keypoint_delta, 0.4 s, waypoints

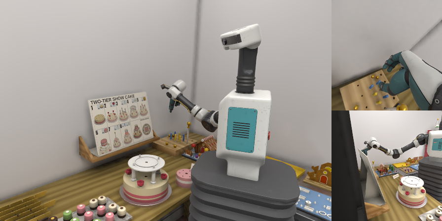R 51 411 1662, -17 98 11, 6 -10 99, 36, tips 15 21 124, 24 73 126, 6 72 125, -10 40 66, -21 39 60. Base. Camera 691, 1 25 97, 100 -4 0

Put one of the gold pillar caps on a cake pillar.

R500600501500500504500501495t500500500r500500500l501500500 B500500500
